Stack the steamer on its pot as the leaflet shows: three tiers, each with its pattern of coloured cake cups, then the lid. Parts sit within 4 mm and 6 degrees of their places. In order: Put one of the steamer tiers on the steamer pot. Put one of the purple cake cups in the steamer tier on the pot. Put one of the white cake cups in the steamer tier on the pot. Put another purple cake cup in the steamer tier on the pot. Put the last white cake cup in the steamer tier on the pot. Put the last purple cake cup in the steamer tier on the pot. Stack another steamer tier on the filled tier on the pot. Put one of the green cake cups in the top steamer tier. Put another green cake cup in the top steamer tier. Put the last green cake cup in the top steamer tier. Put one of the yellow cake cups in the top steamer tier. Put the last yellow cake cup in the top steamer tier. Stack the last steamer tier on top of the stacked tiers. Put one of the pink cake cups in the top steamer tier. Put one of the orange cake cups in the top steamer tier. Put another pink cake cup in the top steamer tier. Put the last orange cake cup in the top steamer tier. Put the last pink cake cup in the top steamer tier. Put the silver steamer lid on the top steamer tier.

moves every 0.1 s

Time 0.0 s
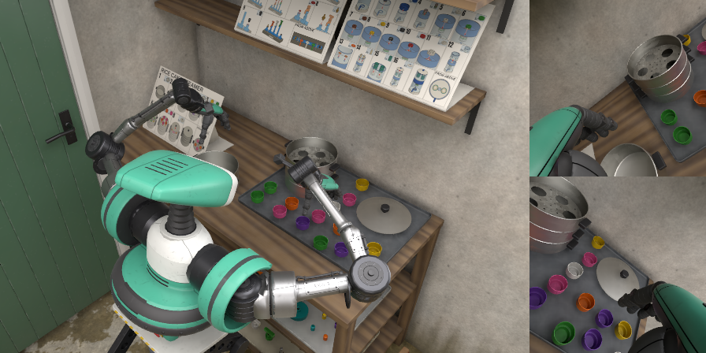C540 R539748519500600500568500573096t515488623i521606624m504606625r487607622l472604602e560728429 L458729583500600500432499427096t515512623i521394624m504394625r487393622l472396602e371729561

hold
L497496500501499499500
L487481502504497497500
L469456504510493492500
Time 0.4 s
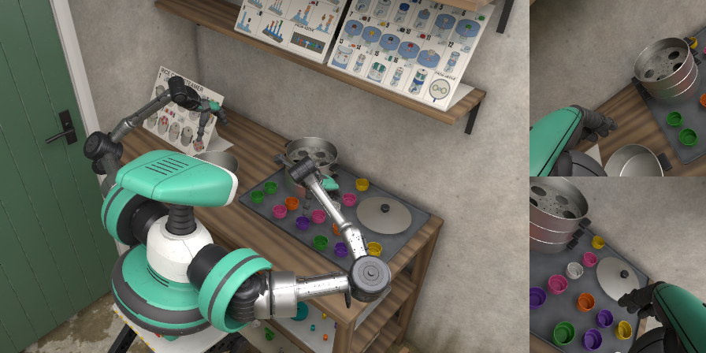C540 R539748519500600499568500573096t515488623i521606624m504606625r487607622l472604602e560728429 L454723584503600504434505425096t515512623i521394624m504394625r487393622l472396602e370728560

R499499499 L446432502517488487500
L423417493522483483500
L404413479525480480500
L392420463526478479500
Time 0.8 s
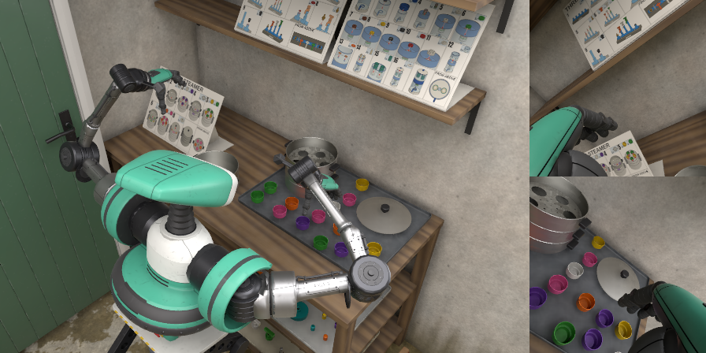C540 R539748519500600500568500573096t515488623i521606624m504606625r487607622l472604602e560728429 L421689581523589538461545420096t515512623i521394624m504394625r487393622l472396602e355726548

L390436451525477479500e464515457
L399456445522478481500
L418474448517481484500
L443488459512486489500
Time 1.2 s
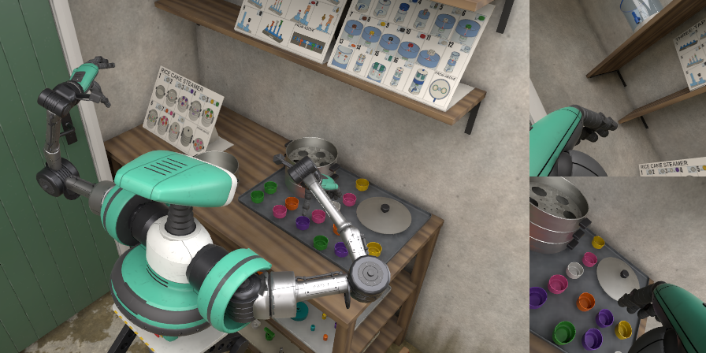C540 R538748519500600500568500573096t515488623i521606624m504606625r487607622l472604602e560728429 L382671561528566570499573431096t515512623i521394624m504394625r487393622l472396602e342734532

L469496477506492494500
L489499492502497498500
hold
hold
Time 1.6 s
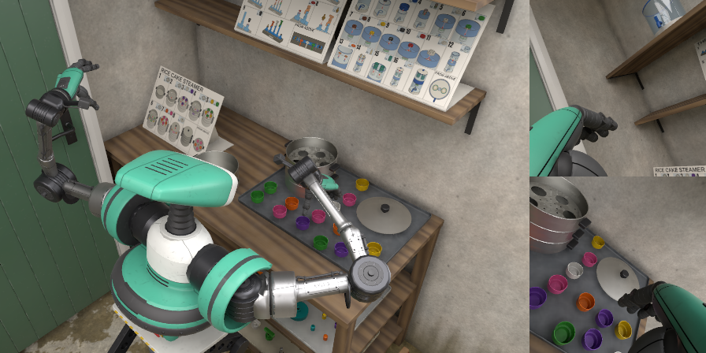C540 R539748519500600500568500573096t515488623i521606624m504606625r487607622l472604602e560728429 L377670557527562573505575434096t515512623i521394624m504394625r487393622l472396602e340736528

hold
R517504502500504500500t500502500i500499500r500499500l500499500
R534509504500507500500t500506502i500497501m500498500
R547513505500510500500t500503501i500498501
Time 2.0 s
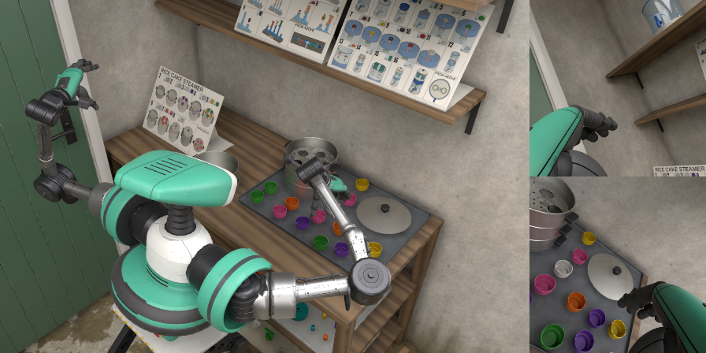C540 R548750520500600499573500568096t515491624i521604625m504605625r487606622l472603602e560729427 L377670557527563573505575434096t515512623i521394624m504394625r487393622l472396602e340736528

R552514506500511500500t500498500i500501500m500499500l500499501 L501500500
R555515506500512500500
R555515506500512499500
R554514506501512499500l500501500
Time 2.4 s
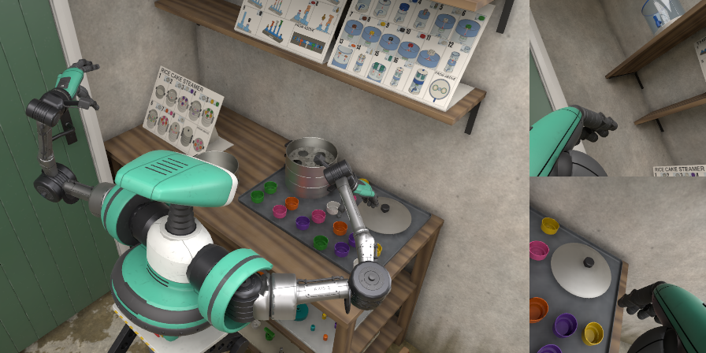C540 R570757523499600499584501555096t515489623i521605624m504605625r487606622l472602603e560731427 L377671557527563573505575434096t515512623i521394624m504394625r487393622l472396602e340736528

R554514507501512499500
R555514507500512499500
R554515507500512499500
R554515506500512499500
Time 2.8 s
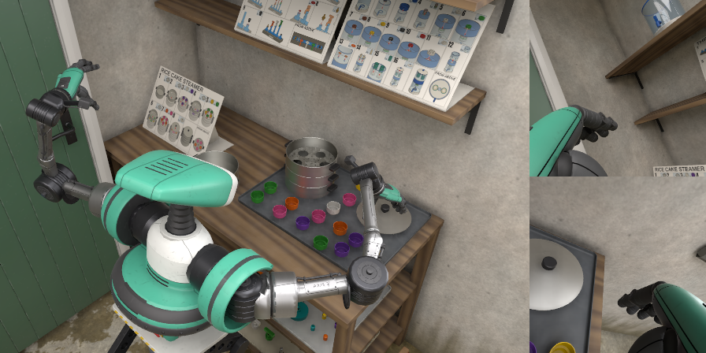C540 R593762526499600499592501539096t515489623i521605624m504605625r487606622l472602604e560733431 L377671557527563573505575434096t515512623i521394624m504394625r487393622l472396602e340736528

R553515507501512499500
R549513506501511499500
R541511505501509499500
R524506503500506498500
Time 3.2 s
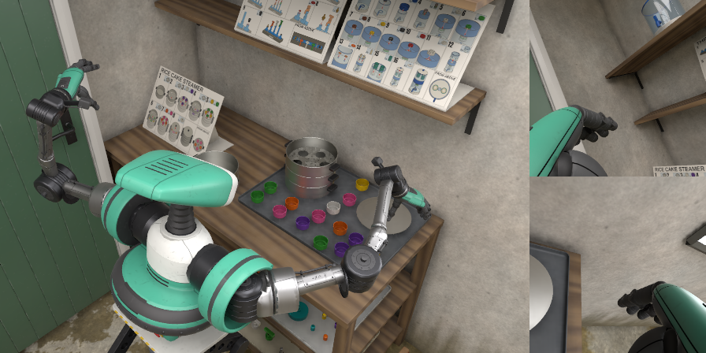C540 R612768528499600500597501526096t515489623i521605624m504605625r487606622l472602604e558733441 L377671557527563573505575434096t515512623i521394624m504394625r487393622l472396602e340736528

hold
R500499501
hold
B500501500
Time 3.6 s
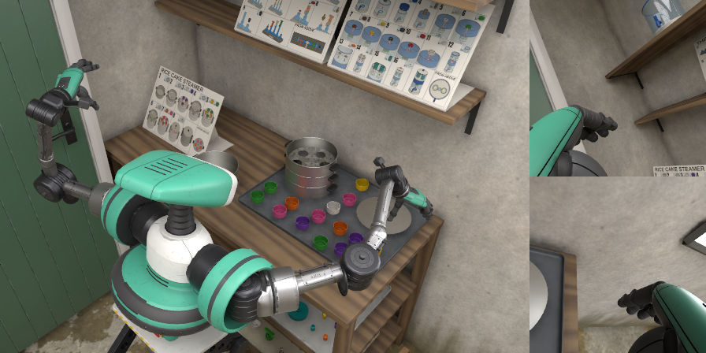C540 R613768528500600500597500525096t515489623i521605624m504605625r487606622l472602604e557733443 L377670557527563573505575434096t515512623i521394624m504394625r487393622l472396602e340736528

B502508504
R500499500 B504521510
B507536516
B509548521
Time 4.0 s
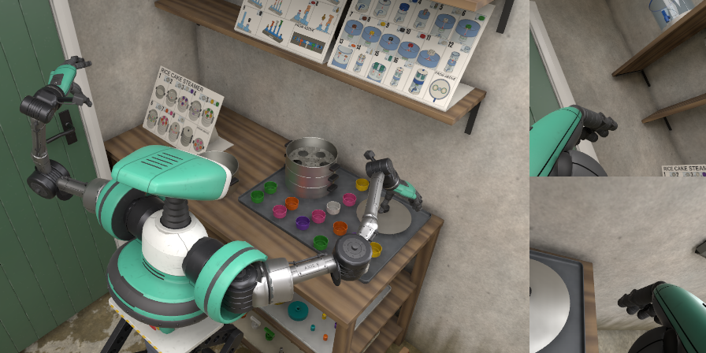C540 R605768542500600500596500528096t515489623i521605624m504605625r487606622l472602604e552733452 L368670562524562574507575435096t515512623i521394624m504394625r487393622l472396602e334736532

B510554525
R498499502500500500500 B510555525
B510550523
B508541519
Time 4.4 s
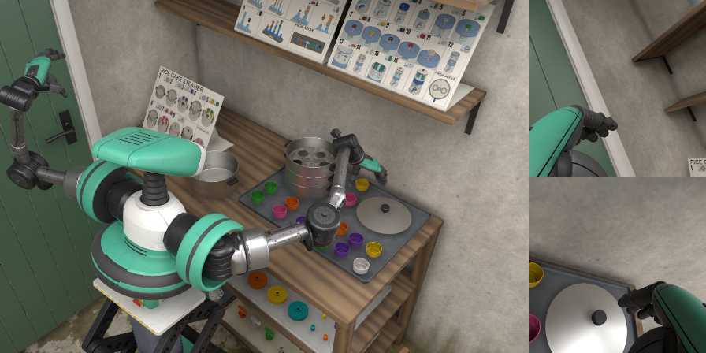C540 R583767572500600500594500535096t515489623i521605624m504605625r487606622l472602604e538733479 L345671577520563575512575435096t515512623i521394624m504394625r487393622l472396602e314736543

R502501498 B505527513
B503514506
B503511505
B507521510
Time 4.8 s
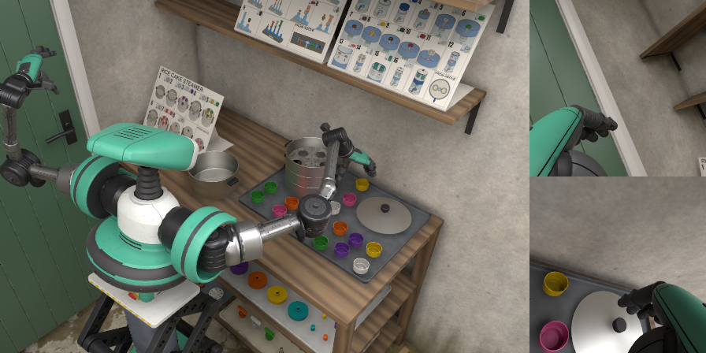C540 R577768580500600500593500537096t515489623i521605624m504605625r487606622l472602604e532733488 L340670579518562576513575435096t515512623i521394624m504394625r487393622l472396602e307736547

B512536517
B515548522
B516554524
B517554524
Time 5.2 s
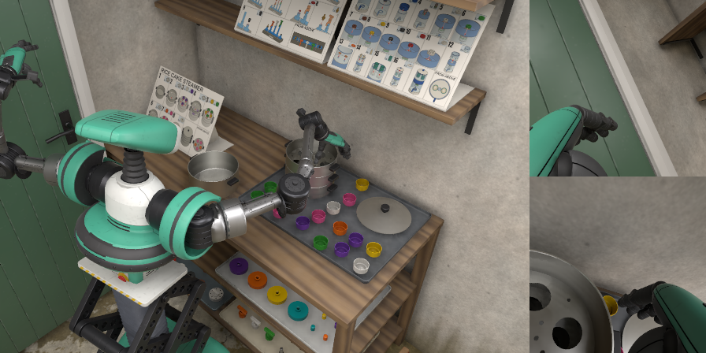C540 R556768610500600500590500543096t515489623i521605624m504605625r487606622l472602604e520733511 L319671594513563577517575436096t515512623i521394624m504394625r487393622l472396602e292736556

B515548522
B512538518
B508524512
hold
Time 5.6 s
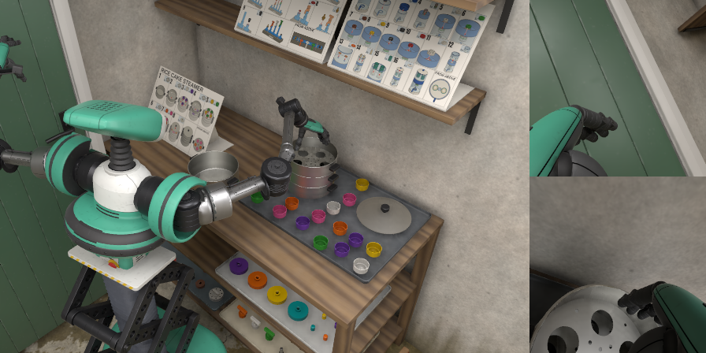C540 R541768628500600500588500547096t515489623i521605624m504605625r487606622l472602604e508733530 L305671601510563577520575437096t515512623i521394624m504394625r487393622l472396602e278736563

hold
hold
hold
hold
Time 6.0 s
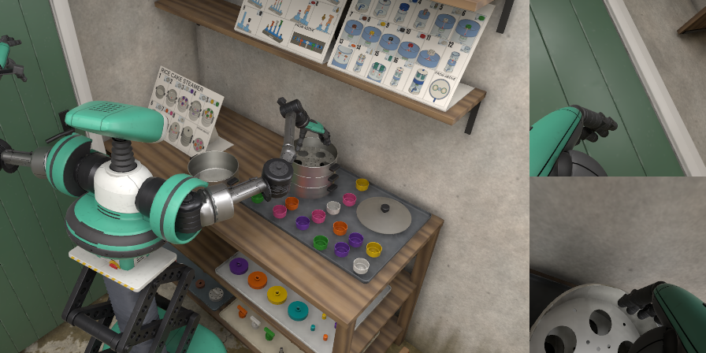C540 R543768626500600500588500547096t515489623i521605624m504605625r487606622l472602604e508733531 L307670599509563578520575437096t515512623i521394624m504394625r487393622l472396602e277736563

hold
hold
hold
hold
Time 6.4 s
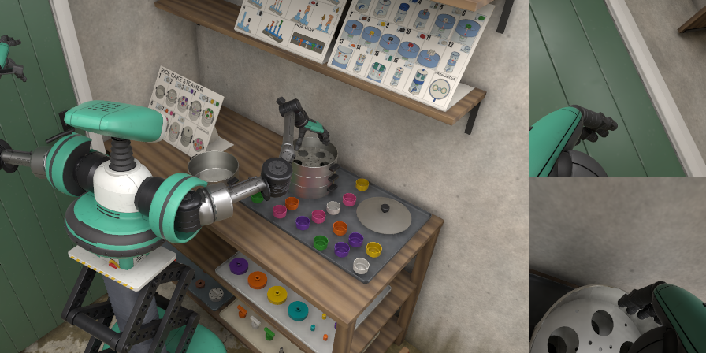C540 R542768627500600500588500547096t515489623i521605624m504605625r487606622l472602604e508733531 L306670600509563577520575437096t515512623i521394624m504394625r487393622l472396602e277736563

hold
hold
hold
Ri501500500r500487501l500498501
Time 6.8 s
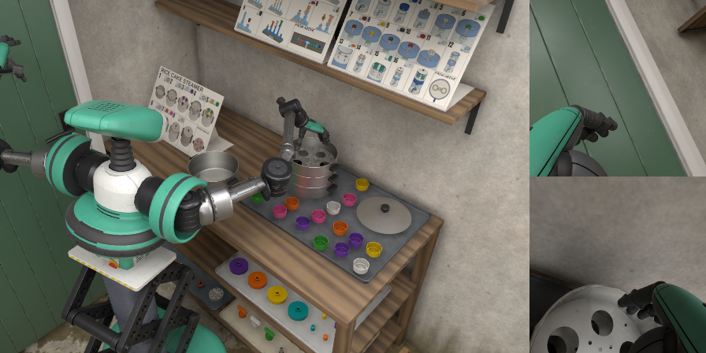C540 R542768627500600500588500547096t515489623i521605624m504605625r487605622l472602604e508733531 L306671600509563577520575437096t515512623i521394624m504394625r487393622l472396602e277736563

Ri502501500m501501500r500461493l502475506
Rt500499500i502501500m502501500r502440467l506446492
Rm502501500r503452451l507443464
Ri501500500r502478459l504467454
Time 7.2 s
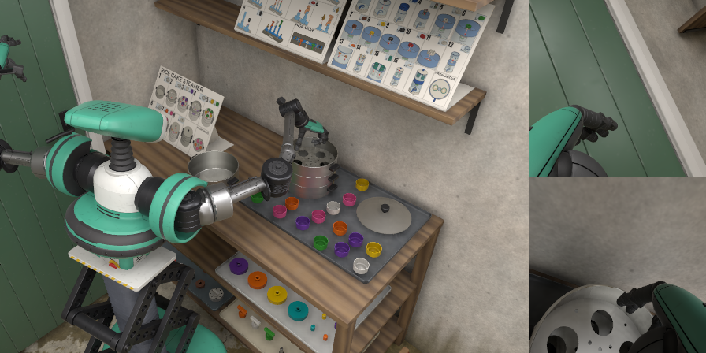C540 R542768627500600500588500547096t515488623i523606624m506606625r490541581l479539583e508733531 L306671600509563577520575437096t515512623i521394624m504394625r487393622l472396602e277736563

Rr501496480l500494468
Rl500501489
Rr500501495l501501495
Rl501500497
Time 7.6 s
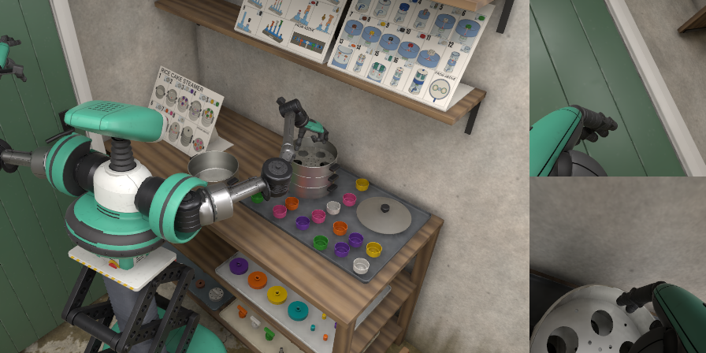C540 R542768627500600500588500547096t515488623i524606624m506606625r490540568l479539561e508733531 L306671600509563577520575437096t515512623i521394624m504394625r487393622l472396602e277736563

hold
Rt500502501i500495501m500498500r500500499
R499504498500499500500t500505501i500493501m500495500
R499510496500498500500t500505501i500494500
R499519496500498500500t500507501i500497500m500495500
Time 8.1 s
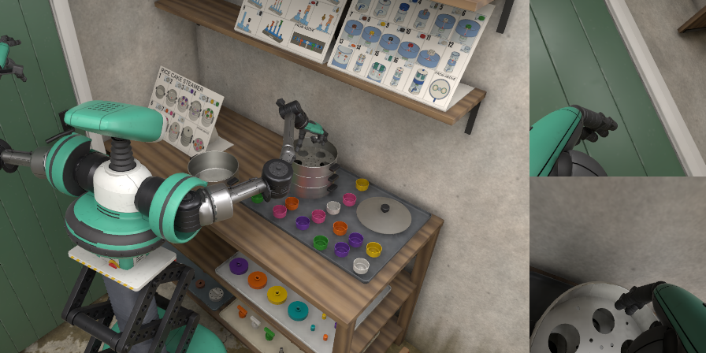C540 R542770626500600500588500548094t515491624i524598625m506602625r490540566l479539560e509734529 L306671600509563577520575437096t515512623i521394624m504394625r487393622l472396602e277736563

R500525498t500504501m500499500
R500527500t500512502i500494501m500495500r500500498l500500498
R500524500t500501500i500499500m500498500r500500499l500500499
R499520500t500501500i500498500m500497500
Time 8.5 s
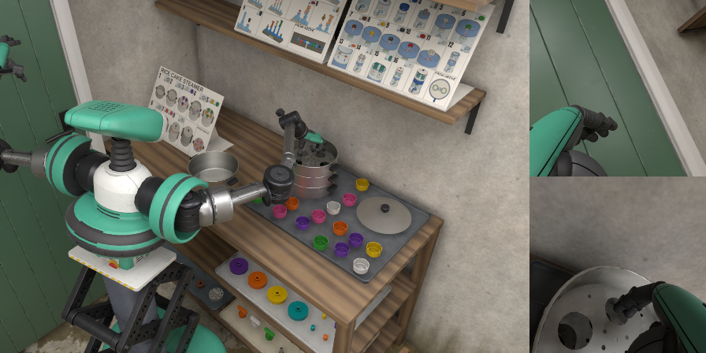C540 R542780626500600500587500549079t515502626i524594626m506597625r490540565l479539559e509739528 L306671600509563577520575437096t515512623i521394624m504394625r487393622l472396602e277736563

R500515499t500493498i500503500m500501500r500500501l500500501
R500512500t500497499
R500509500i500502500m500501500
R500505500
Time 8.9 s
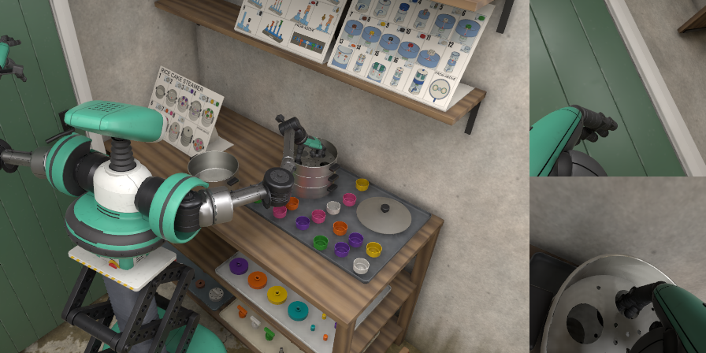C540 R542786626500600500587500548087t515496625i524597626m506598625r490540566l479539559e509741528 L306671600509563577520575437096t515512623i521394624m504394625r487393622l472396602e277736563

hold
hold
Rt500502500i500499500m500498500
Rt500505500i500496500m500495500
hold
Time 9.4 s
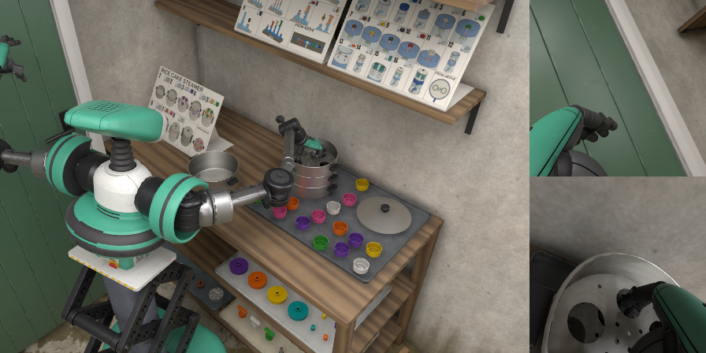C540 R542786626500600500587500548080t515500625i524594626m506594625r490540566l479539559e509741528 L306671600509563577520575437096t515512623i521394624m504394625r487393622l472396602e277736563

Rt500504500i500496500m500495500
Rt500504500i500496500m500495500
Rt500504500m500495500
Rt500504500i500496500m500495500
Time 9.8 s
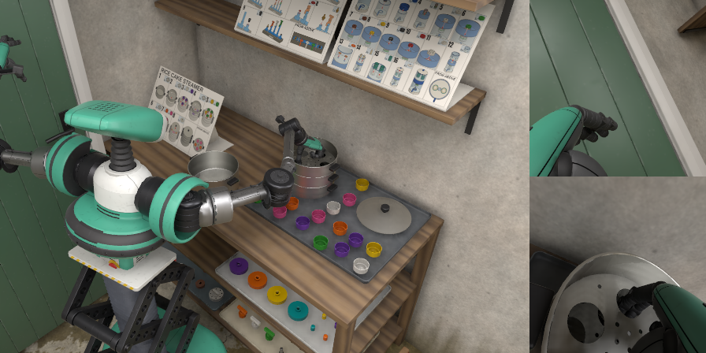C540 R542786626500600500587500548070t515504624i524590626m506588625r490540566l479539559e509741528 L306671600509563577520575437096t515512623i521394624m504394625r487393622l472396602e277736563

Rt500504500i500496500m500495500
Rt500504500m500495500
Rt500504500i500496500m500495500
Rt500504500m501500500
Rt500499500i500501500m500499500
Rt500510500i500496500m500495499r500500499l500500499
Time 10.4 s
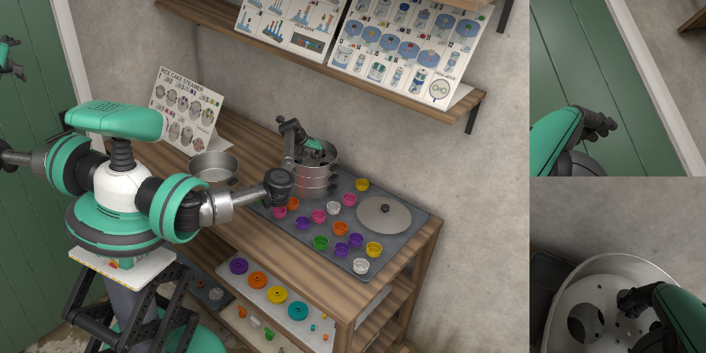C540 R542786626500600500587500548062t515508624i524586626m506584625r490540566l479539559e509741528 L306671600509563577520575437096t515512623i521394624m504394625r487393622l472396602e277736563

Rt501523498i499490500m500489498r500500497l501500497
Rt502532494i499484499m500485497
Rr500500497l501501497
Rt502530493i499480498m499485497r500500497
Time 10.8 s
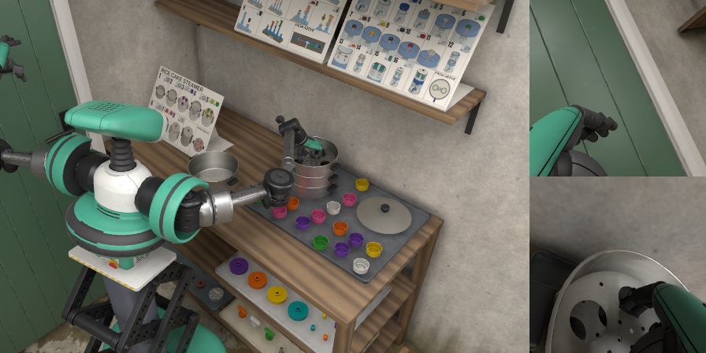C540 R542787626500600500587500548048t516518624i523583625m507577624r490540563l479539556e509741528 L306671600509563577520575437096t515512623i521394624m504394625r487393622l472396602e277736563

Ri499479497m499484496r500500497l500500498
Rt501525494r500500497l500500498
Rm498486497r500500497l500500498
hold
Rt502527494i500483498r500501498l500501498
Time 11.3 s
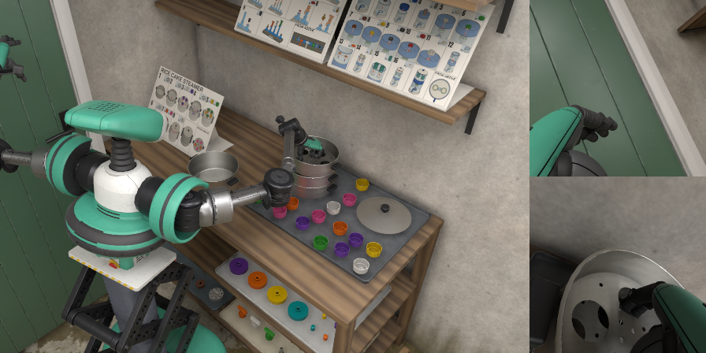C540 R542786626500600500587500549044t515518623i522580625m507575624r490540558l479540553e509741528 L306671600509563577520575437096t515512623i521394624m504394625r487393622l472396602e277736563

hold
hold
R499498499r499501499l500501499
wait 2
Rr500502499
hold
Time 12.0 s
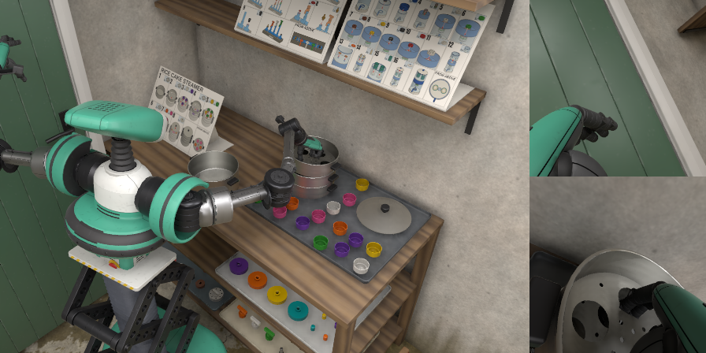C540 R542786626500600500587500548044t515518623i523580625m507575624r490542556l478542551e509741527 L306671600509563577520575437096t515512623i521394624m504394625r487393622l472396602e277736563

R500496500
R500490500
R500484500
R500481500
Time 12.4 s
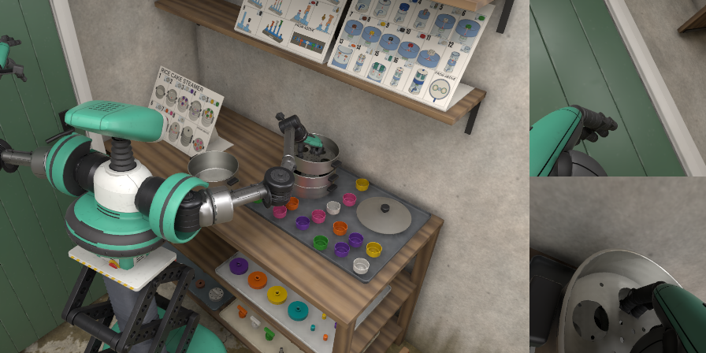C540 R542782626500600500587500549044t515518623i523580625m507575624r490543556l478542551e509740528 L306671600509563577520575437096t515512623i521394624m504394625r487393622l472396602e277736563

R500483500
hold
hold
hold
hold
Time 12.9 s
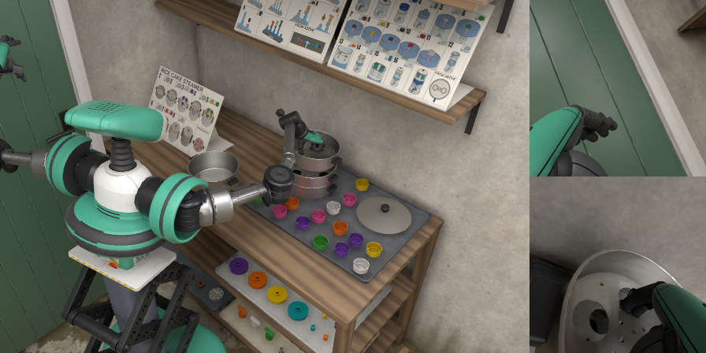C540 R542779626500600500587500549044t515518623i523580625m507575624r490543556l478542551e509738528 L306671600509563577520575437096t515512623i521394624m504394625r487393622l472396602e277736563

R490495499500508500500
R481492497500516499500
R476490496501520499500
R476491495501520499500
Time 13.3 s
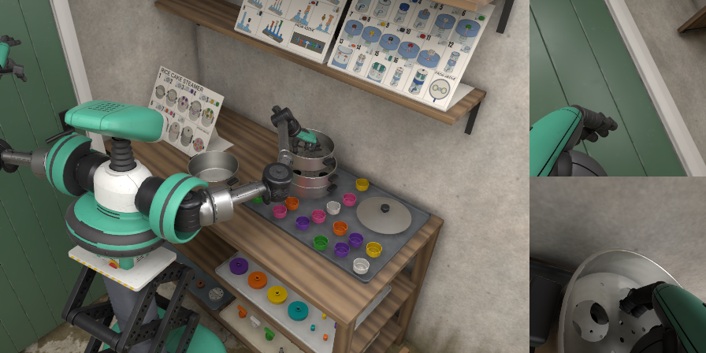C540 R536777625501600501595499532044t515518623i523580625m507575624r490543556l478542551e508737530 L306671600509563577520575437096t515512623i521394624m504394625r487393622l472396602e277736563

R476492494502520499500
R477492493502520499500
R477493492502520500500
R477493491502520500500
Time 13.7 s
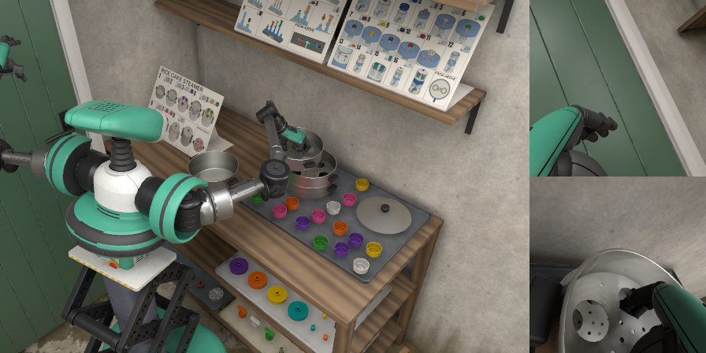C540 R526774622502600504600497503044t515518623i523580625m507575624r490543556l478542551e506737533 L306671600509563577520575437096t515512623i521394624m504394625r487393622l472396602e277736563

R477493491503520500500e494495509
R477493491503519500500e495489507
R478494490503519501500e495485508
R477495489503520501500e495484507
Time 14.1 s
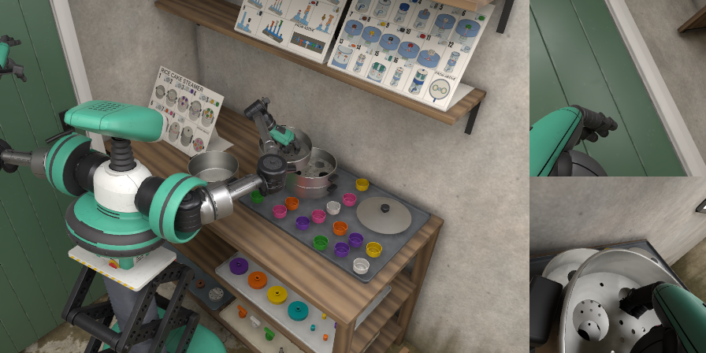C540 R517772618504600508597498475044t515518623i523580625m507575624r490543556l478542551e504733536 L306671600509563577520575437096t515512623i521394624m504394625r487393622l472396602e277736563

R478496489503520501500t501527493i501483498e495484506
R478496489503520502500e495486505
R478496489503520502500e494483505
R477496488502520502500e493478504
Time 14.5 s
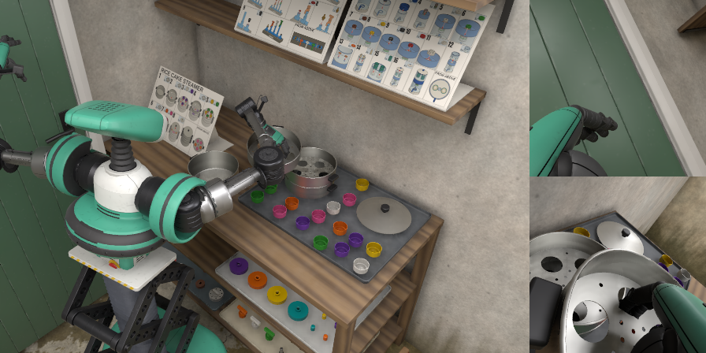C540 R508771614506599512586501449044t514519623i524580625m507575624r490543556l478542551e502727538 L306671600509563577520575437096t515512623i521394624m504394625r487393622l472396602e277736563

R478496488502520503500e492476505
R478497488502520503500e492480505
R478498489502520503500e493484503
R477498489501520504500e493486503
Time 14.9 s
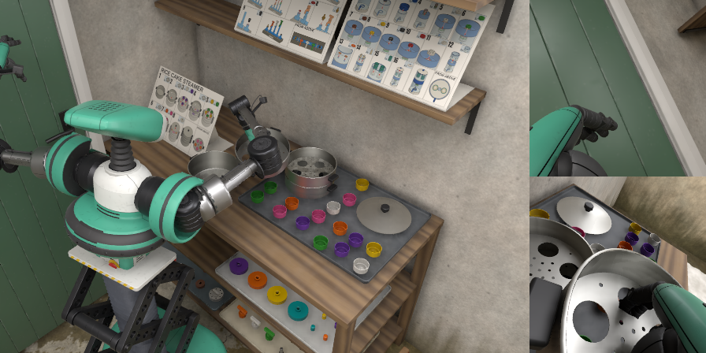C540 R499770609507599514568506427044t514519623i524580625m507575624r490543556l478542551e499718540 L306671600509563577520575437096t515512623i521394624m504394625r487393622l472396602e277736563

R477499489500520504500e492487504
R478499489500520504500t504526494e493486502
R477499490500520504500e492486503
R477501490499520505500e493488503
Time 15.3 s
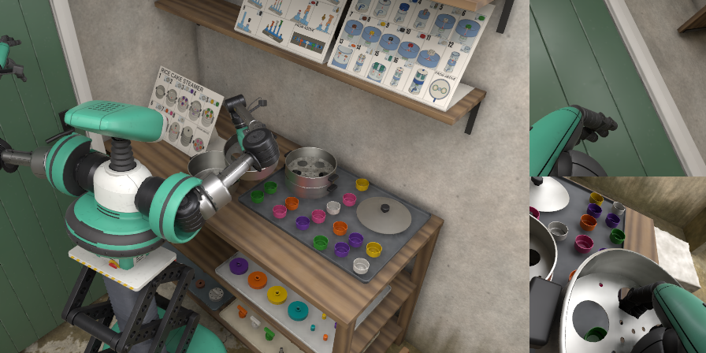C540 R489770605506599514544510411044t515519623i524580625m507575624r490543556l478542551e496713541 L306671600509563577520575437096t515512623i521394624m504394625r487393622l472396602e277736563

R477501491499520505500e491487502
R478502492498520505500e489485503
R477502493498520505500e491490504
R477503494498520505500e494497505
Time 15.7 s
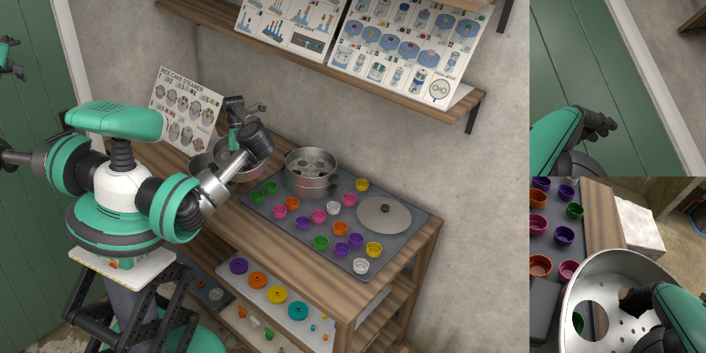C540 R480771602503599511516510402044t515519623i524580625m507575624r490543556l478542551e492708543 L306671600509563577520575437096t515512623i521394624m504394625r487393622l472396602e277736563

R477504495497519504500
R478506496496519504500
R478506499496520504500
R478507502497520504500
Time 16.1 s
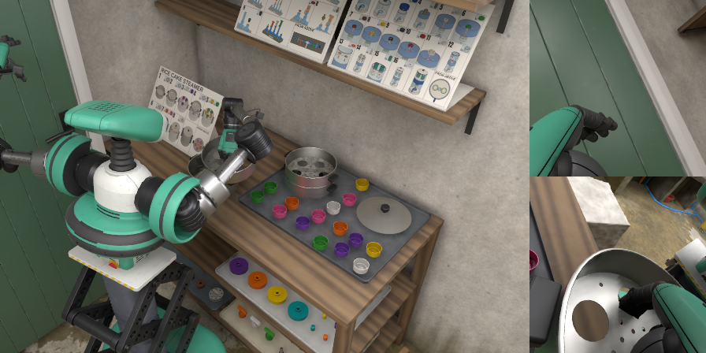C540 R470774600501600506488506401044t515519623i524580625m507575624r490543556l478542551e491710545 L306671600509563577520575437096t515512623i521394624m504394625r487393622l472396602e277736563

R478508505497519504500
R479508507497519504500
R481508509496519504500
R483508512496519503500
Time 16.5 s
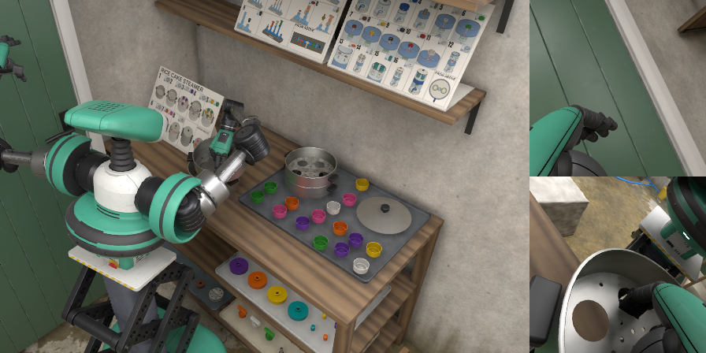C540 R461778603497600501460500408044t515519623i524580625m507575624r490543556l478542551e489715549 L306671600509563577520575437096t515512623i521394624m504394625r487393622l472396602e277736563

R484509514497519502500
R485509515497520502500
R487508517498520502500
R488507519498519502500
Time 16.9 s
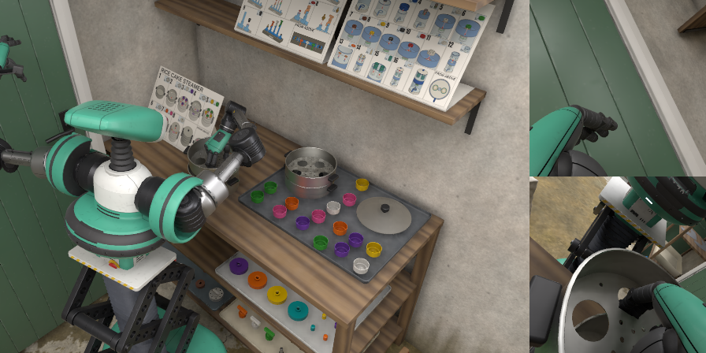C540 R455782610494600497436494423044t515519623i524580625m507575624r490543556l478542551e485721553 L306671600509563577520575437096t515512623i521394624m504394625r487393622l472396602e277736563

R490507519499519502500
R490507520499520501500
R491507520499520501500
R492506519500518501500
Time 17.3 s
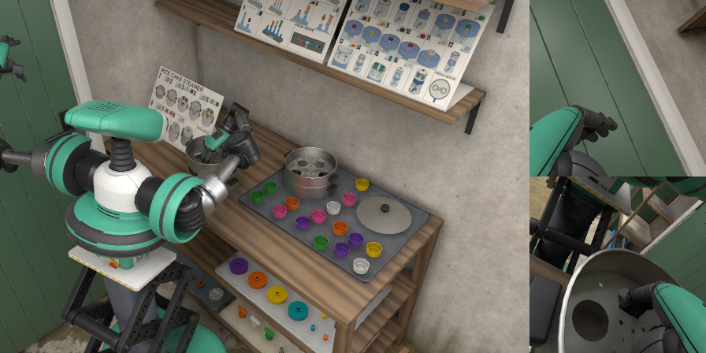C540 R450785618491600497417491445044t515519623i524580625m507575624r490543556l478542551e482726556 L306671600509563577520575437096t515512623i521394624m504394625r487393622l472396602e277736563

R496503513501512501500
hold
hold
hold
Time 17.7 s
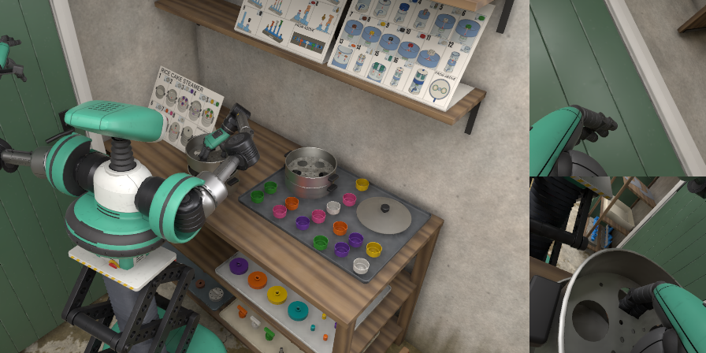C540 R449786621490599498412490454044t515519623i524580625m507575624r490543556l478542551e481727556 L306671600509563577520575437096t515512623i521394624m504394625r487393622l472396602e277736563

R502500493501499500500
R503501487502500500500
R503504489
R502507495
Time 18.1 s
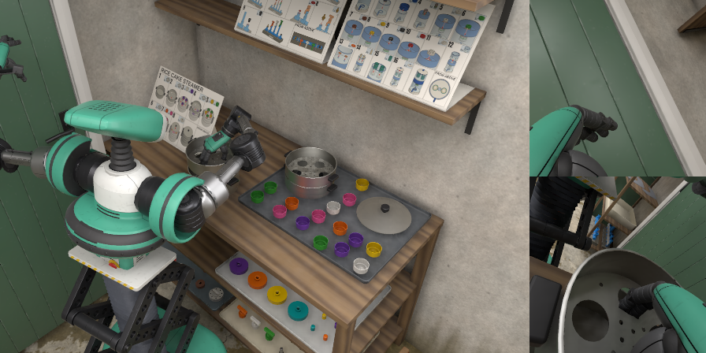C540 R450787618490600500412491454044t515519623i524580625m507575624r490543556l478542551e486725553 L306671600509563577520575437096t515512623i521394624m504394625r487393622l472396602e277736563

R501509499
R500510500
R499509500
R500507500
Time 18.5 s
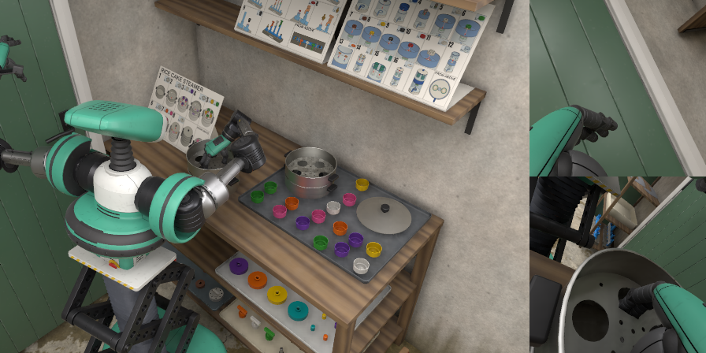C540 R450792618490599500412491454044t515519623i524580625m507575624r490543556l478542551e486728553 L306671600509563577520575437096t515512623i521394624m504394625r487393622l472396602e277736563

R501505500
R500504500
hold
hold
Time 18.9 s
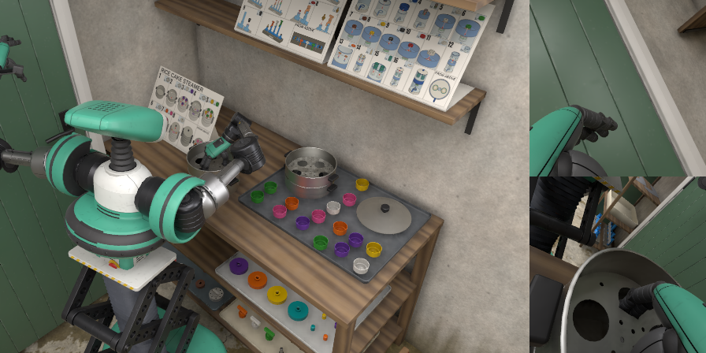C540 R450794618490599500412491454044t515519623i524580625m507575624r490543556l478542551e486729554 L306671600509563577520575437096t515512623i521394624m504394625r487393622l472396602e277736563

hold
Rt501514499i500491500m499493499
Rt500501500i500499500m500499500
Rt500499500i500501500m500501500
Ri500501500m500501500
